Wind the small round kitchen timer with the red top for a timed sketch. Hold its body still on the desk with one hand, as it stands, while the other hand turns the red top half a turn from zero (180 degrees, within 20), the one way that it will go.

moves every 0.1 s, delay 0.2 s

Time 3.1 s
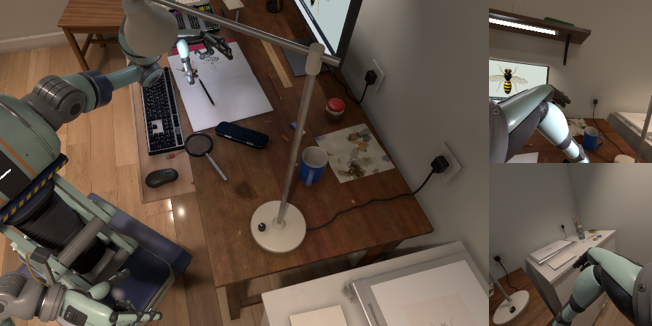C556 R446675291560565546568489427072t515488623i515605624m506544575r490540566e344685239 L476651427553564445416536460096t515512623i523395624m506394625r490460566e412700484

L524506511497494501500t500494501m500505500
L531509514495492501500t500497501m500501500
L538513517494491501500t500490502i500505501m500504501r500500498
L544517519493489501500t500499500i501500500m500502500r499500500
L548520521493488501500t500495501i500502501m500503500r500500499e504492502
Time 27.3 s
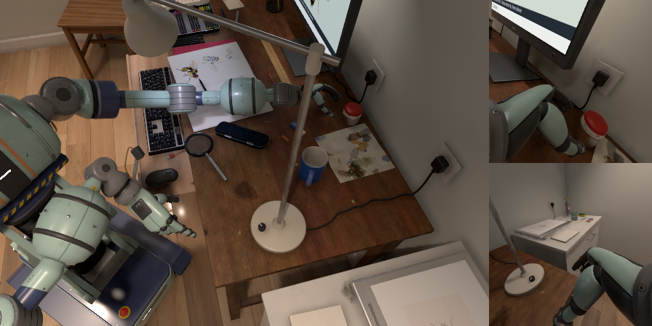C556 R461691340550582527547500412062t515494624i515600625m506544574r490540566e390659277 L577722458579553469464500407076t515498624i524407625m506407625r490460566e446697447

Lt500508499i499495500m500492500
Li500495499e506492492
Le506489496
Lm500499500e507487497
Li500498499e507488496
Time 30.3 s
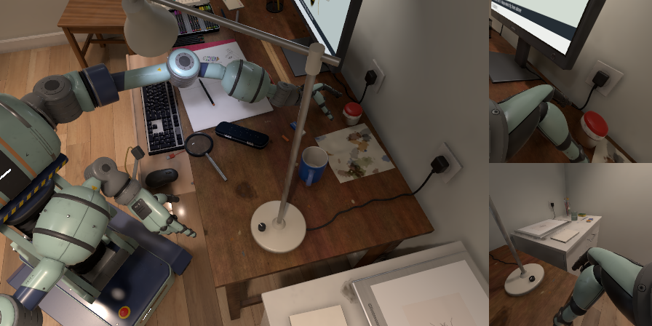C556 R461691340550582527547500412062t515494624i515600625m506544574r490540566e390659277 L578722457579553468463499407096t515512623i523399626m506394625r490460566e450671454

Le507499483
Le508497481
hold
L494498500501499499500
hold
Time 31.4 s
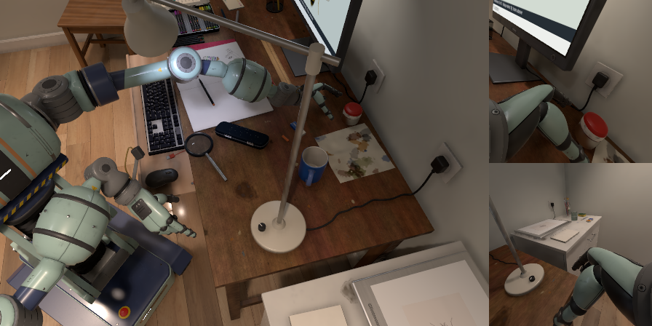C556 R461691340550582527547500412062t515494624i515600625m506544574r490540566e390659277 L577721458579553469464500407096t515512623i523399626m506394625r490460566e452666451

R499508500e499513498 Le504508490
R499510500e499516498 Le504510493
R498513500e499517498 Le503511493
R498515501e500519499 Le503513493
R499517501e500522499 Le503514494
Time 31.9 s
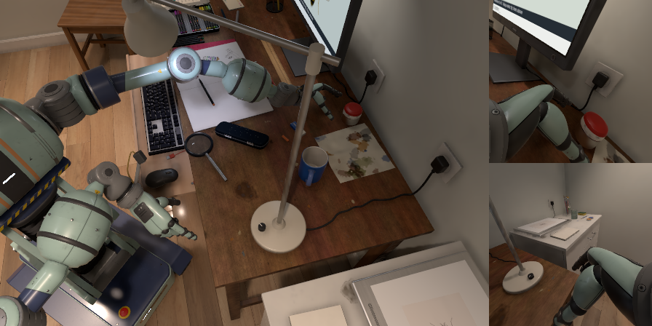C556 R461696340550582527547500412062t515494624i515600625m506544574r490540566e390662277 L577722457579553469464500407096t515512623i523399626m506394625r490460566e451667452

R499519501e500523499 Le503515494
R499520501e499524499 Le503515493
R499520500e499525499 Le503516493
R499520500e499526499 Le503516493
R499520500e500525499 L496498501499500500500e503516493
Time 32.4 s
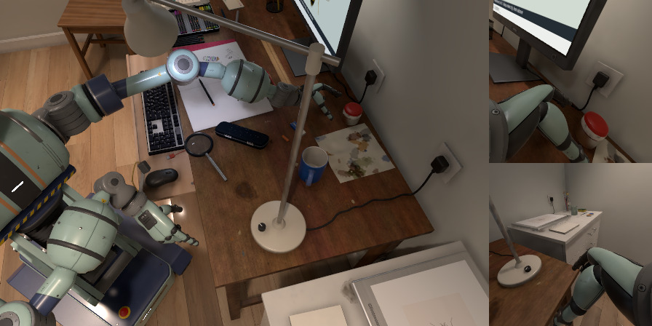C556 R461707340550582527547500412062t515494624i515600625m506544574r490540566e390672277 L577722457579553470464500407096t515512623i523399626m506394625r490460566e450671454

R499520501e500524499 L496499501e504516492
R498519501e500523499 Le504516491
R498518501e500523499 L496500500e504515491
R499515500e500520499 Le505514491
R499513501e500518499 Le505513490
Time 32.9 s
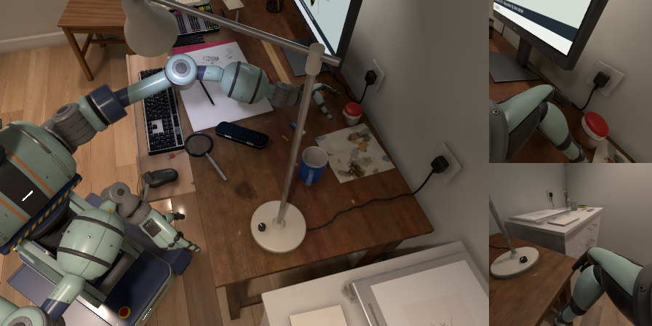C556 R461718340550582527547500412062t515494624i515600625m506544574r490540566e390684277 L577722458579553469464500407096t515512623i523399626m506394625r490460566e448678456

R499512501e500516499 Le506512489
R499509501e500512500 L497500500
R499506500e499510497
Re500508498 Le507506489
L496499500
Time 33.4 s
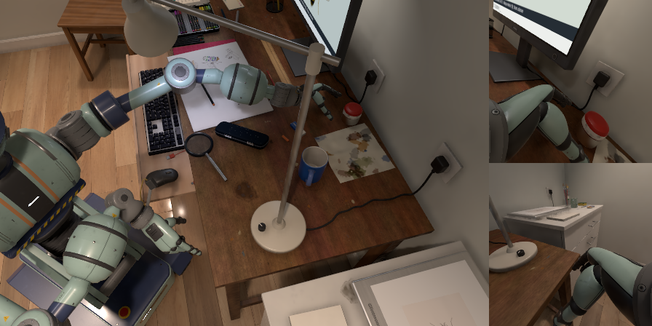C556 R461725340550582527547500412062t515494624i515600625m506544574r490540566e390692277 L577722458579553469464500407096t515512623i523399626m506394625r490460566e447683457

R499501501
hold
hold
hold
L500500499499501498500
L503500498499501496500
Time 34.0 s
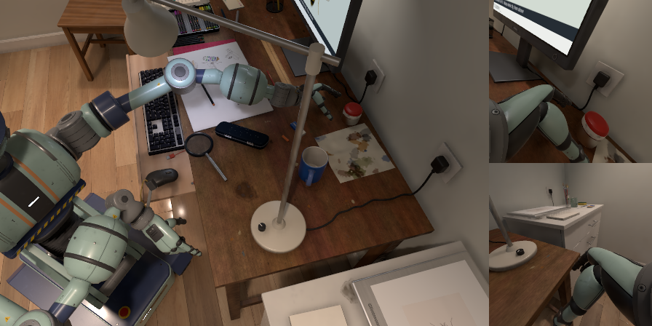C556 R461725340550582527547500412062t515494624i515600625m506544574r490540566e390693277 L577721457579553469464500407096t515512623i523399626m506394625r490460566e447683457

L505501497498501493500e510516486
L506501496497502491500e510520487
L508502497496502490500e512523483
L510501493496502489500e515524477
R499499500 L509502491496502490500e515525475
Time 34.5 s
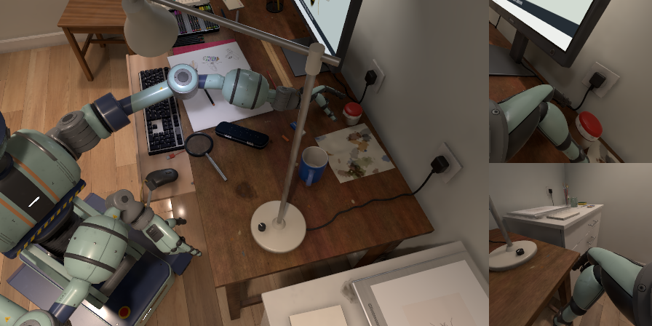C556 R461726340550582527547500412062t515494624i515600625m506544574r490540566e390693277 L582722456583542465461500408096t515512623i523399626m506394625r490460566e448687456

Re500504498 L508502490497502493500e515523470
L507502491e515518466
L505499490e515514463
L502498491499500501500e514512465
L500498493e511515464
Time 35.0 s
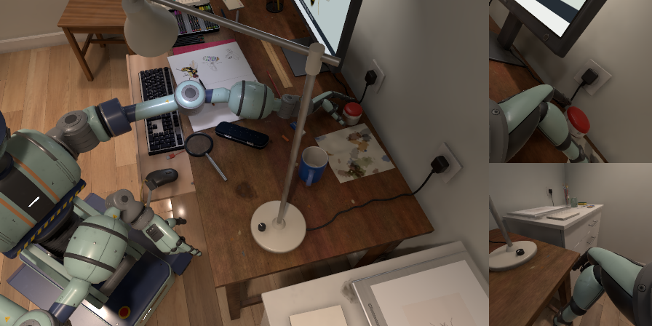C556 R461725340550582527547500412062t515494624i515600625m506544574r490540566e390693277 L589723450586531460458500409096t515512623i523399626m506394625r490460566e454697445

L497498496500500500500e508515471
Li501495499e505510483
Li501495498
hold
Li500499500
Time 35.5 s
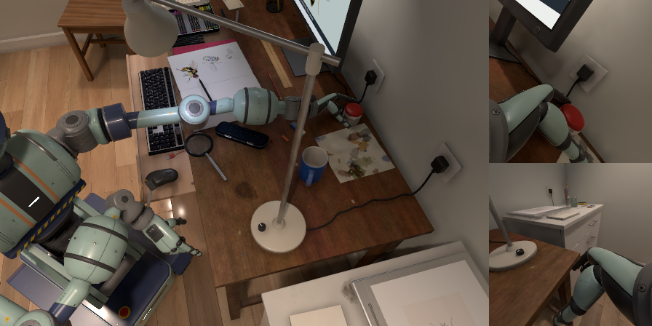C556 R461725340550582527547500412062t515494624i515600625m506544574r490540566e390693277 L592723448586531460458499409096t515512623i524395624m506394625r490460566e457701436

hold
hold
hold
L492499496t500496501i500501500m500501500
L493499494t500495501i500504501m500504500
L492499495t500492501i500507501m500508500
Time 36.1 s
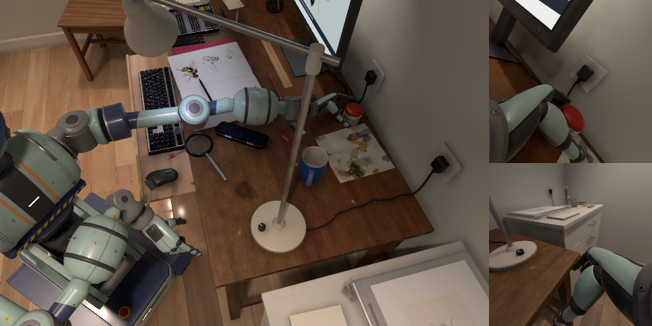C556 R461725340550582527547500412062t515494624i515600625m506544574r490540566e390693277 L592723449586531460458499409096t515512623i524394624m506394625r490460566e457701436

Lt500491501i500509501m500510500
L491498499t500490500i500503501m500511500
Lt500489500i500498500m500511500
Lt500490500m500499500
Lt500490500
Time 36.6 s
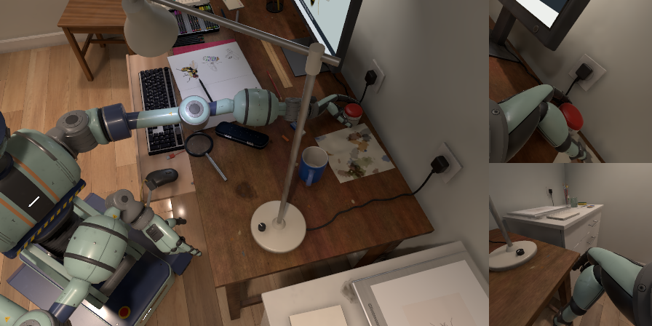C556 R461725340550582527547500412062t515494624i515600625m506544574r490540566e390693277 L592723447586531460458499409081t515500625i524403626m506404625r490460566e457701436

Lt500489500
Lt500499500i500501501m500504500r500500499
Lt500497500i499505501m500509500r500500498
Lt500501500i500503500m500502500r500501500
Lt500498500i500505499m500501500r500500501
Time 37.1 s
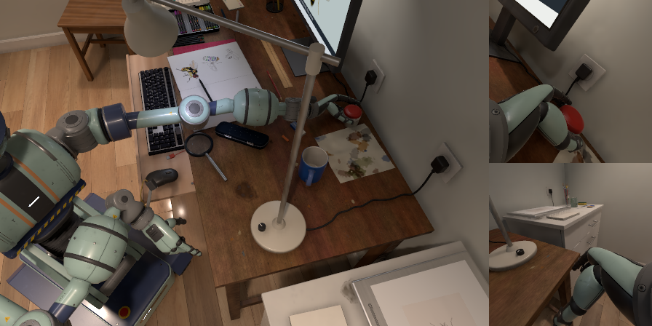C556 R461725340550582527547500412062t515494624i515600625m506544574r490540566e390693277 L592723447586531460458499409068t515486625i524400626m506407626r490460566e457700436

Li500506499
Li500509500m500500499
Lt500498500i500510500
Li500510500m500499500
Lt500503500i500498500
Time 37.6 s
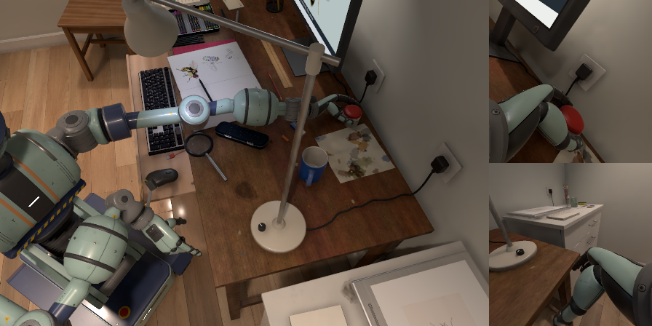C556 R461725340550582527547500412062t515494624i515600625m506544574r490540566e390693277 L592723447586531460458499409060t515485625i524410626m506409625r490460566e457700436

Lt500496499i500499500m500503500r500500499
Lt500490499i500502500m500507500r500500497
Lt501486498i499507500m500508500
Lr500500497
Lt501487498i499508500m500508499r500500497
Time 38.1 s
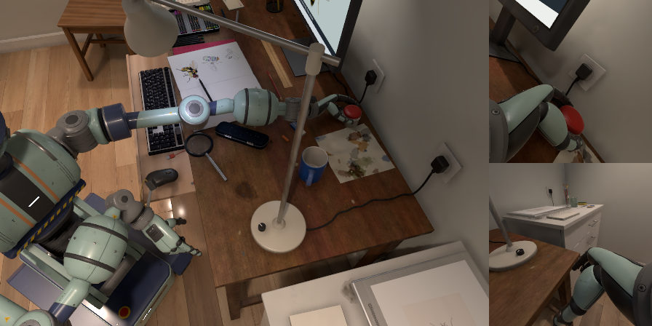C556 R461725340550582527547500412062t515494624i515600625m506544574r490540566e390693277 L592723447586531460458499409057t515484624i524412626m506411625r490460565e457700436

Lr500500497
Lr500500497
Lr500500497
hold
L488496499r500499497
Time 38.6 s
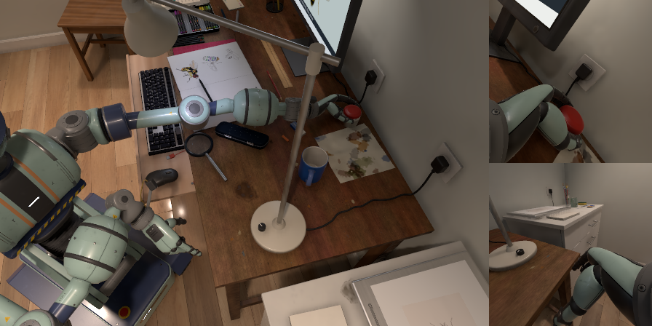C556 R461725340550582527547500412062t515494624i515600625m506544574r490540566e390693277 L592723447586531460458499409055t515483624i523414626m506412625r490460560e457700436

L485494501501499499500
L483493505
L483494506500500499500t501487498i500507500r500499499
L481495508
L480497510
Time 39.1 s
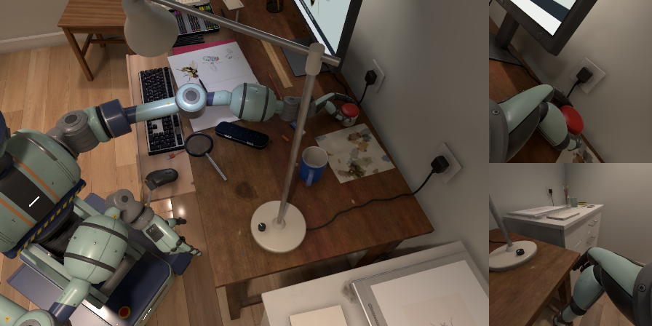C556 R461725340550582527547500412062t515494624i515600625m506544574r490540566e390693277 L589721448587531461459500409055t515483624i523414626m506412625r490459556e454696446

L482500511e492509515
L485502509e495511509
L488506507e498509504
L491505505e501507499
Re499504497 L494504503500500499500e504508494
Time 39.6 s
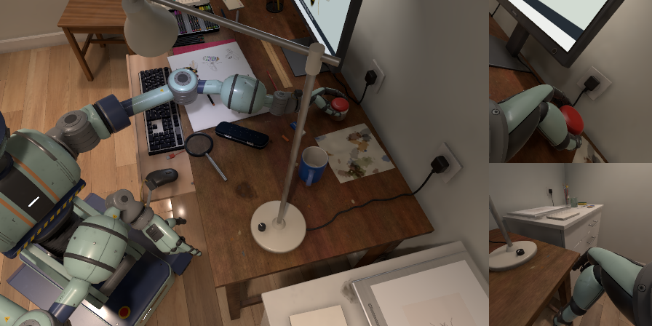C556 R461725340550582527547500412062t515494624i515600625m506544574r490540566e390693277 L581720453587530461459500409055t515483624i524414626m506412625r490458556e446697461

L496503501e505507491
L497502500
hold
hold
Lt500490499i500505500m500505500r500499500
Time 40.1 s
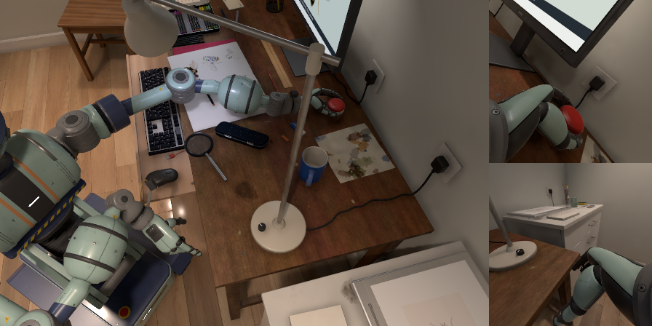C556 R461725340550582527547500412062t515494624i515600625m506544574r490540566e390693277 L579723455587529461459500409055t516483624i524414626m506412625r490458556e444699464

Lt500497500i500502500m500502500
Lt500501500i500499500m500499500r500501500
Lr500501500
Lt499501500i500499500m500499500
Li500499500m500499500
Lt500503500i500497500m500497500
Lt500509500i500493500m500494500r500501503
Lt499514500i499491500m500491500r500501505
Lt499512500m500494500r500502506
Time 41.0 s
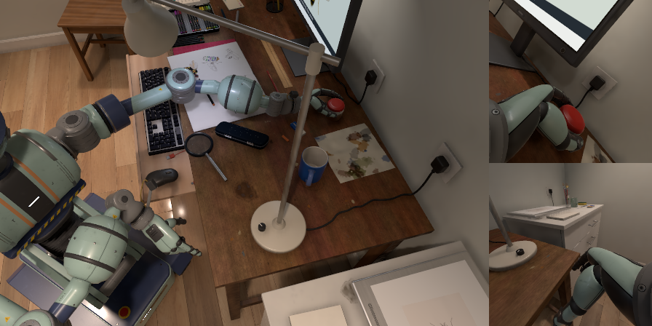C556 R461725340550582527547500412062t515494624i515600625m506544574r490540566e390693277 L579723455587529461459500409062t516487625i524410626m506409625r490458556e444699464

Li500498500m500498500r500501506
Li500502500m500501500r500500505
L497499501t500505500i500499500m500499500
L490497504t500508500i500494500m500495500
L481494508500500501500r500500501
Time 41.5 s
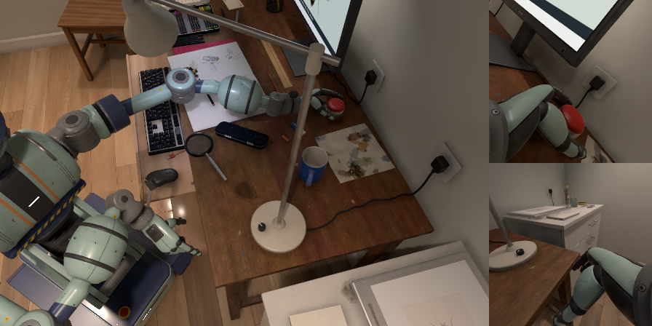C556 R461725340550582527547500412062t515494624i515600625m506544574r490540566e390693277 L579723455587529461459500409083t515501625i524404626m506402625r490460565e444699464

L472488511501499504500i500498500m500498500
L467484511502498507500
L466481509503498509500
L467480506504498509500
L472481503503499508500
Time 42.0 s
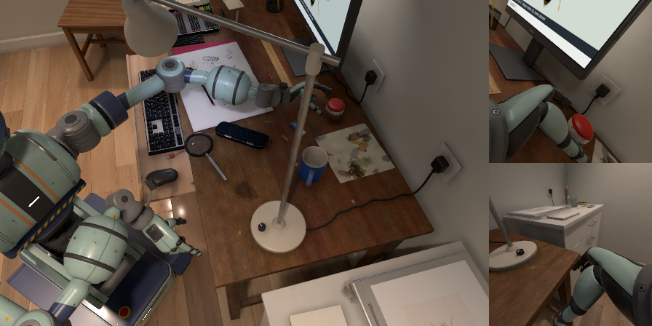C556 R461725340550582527547500412062t515494624i515600625m506544574r490540566e390693277 L567718460586536464461500408095t515508624i524398626m507398625r490460566e436697475

L479484501502499507500
L489490500
L496496500
hold
hold
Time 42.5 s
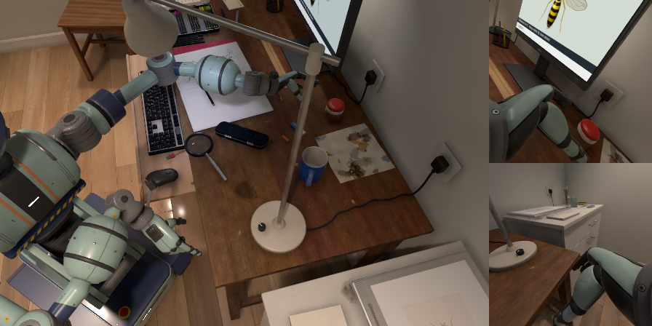C556 R461725340550582527547500412062t515494624i515600625m506544574r490540566e390693277 L556710461582547468464500407094t515508624i524398626m507398625r490460566e428696482

hold
hold
hold
hold
hold
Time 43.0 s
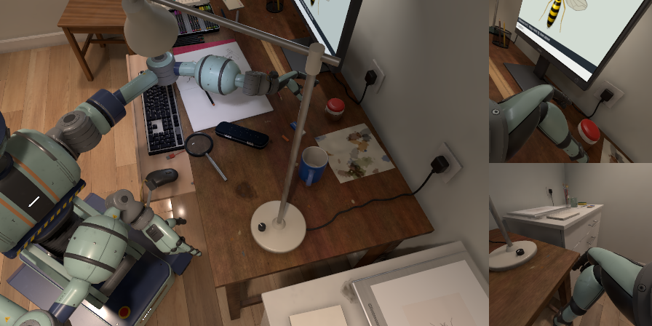C556 R461725340550582527547500412062t515494624i515600625m506544574r490540566e390693277 L556710461582547468464500407094t515508624i524398626m507398625r490460566e428696482

hold
hold
hold
hold
hold
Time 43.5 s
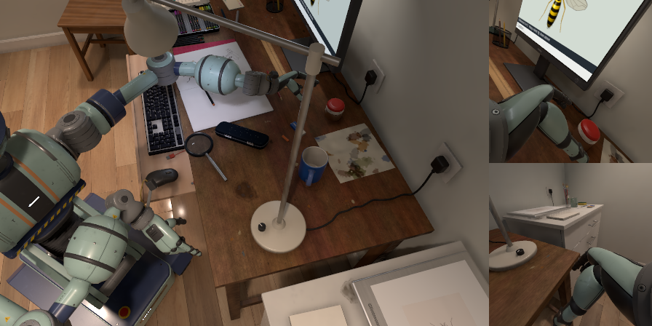C556 R461725340550582527547500412062t515494624i515600625m506544574r490540566e390693277 L556710461582547468464500407094t515508624i524398626m507398625r490460566e428696482

done
